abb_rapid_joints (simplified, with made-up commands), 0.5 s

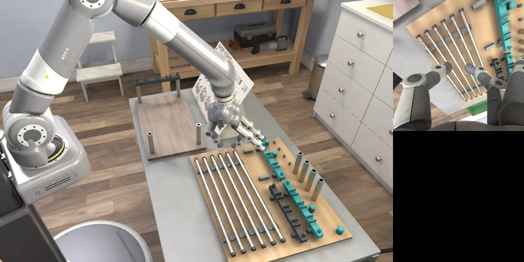R joints 7 33 -18 101 -2 49 8, 595 -220 180, 8 -8 -99, 63 -77 11, 26, tips 0 -26 176, 30 119 162, 0 23 178, -30 125 157. Torso joints 721. Base. Camera 49 -799 900, 45 62 -64, 81 -59 -1
MoveAbsJ [6.8,32.9,-18.3,101.5,-1.7,48.5,7.9], v10, fine, tool0;
g_MoveTo 26.0;
Set_thumb [0.0,-25.9,175.7];
Set_index [30.3,118.8,162.1];
Set_middle [0.0,23.3,177.8];
Set_ring [-30.3,124.6,156.7];
Set_torso [721.0];
Set_base [0.0,0.0,0.0];

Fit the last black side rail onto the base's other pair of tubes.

MoveAbsJ [23.4,41.4,-12.8,89.1,-1.7,51.2,-15.7], v300, fine, tool0;
g_MoveTo 25.7;
Set_thumb [0.0,-25.6,176.0];
Set_index [30.3,124.3,156.5];
Set_middle [0.0,23.0,177.8];
Set_ring [-30.3,124.7,156.6];
Set_base [-0.1,0.0,0.0];
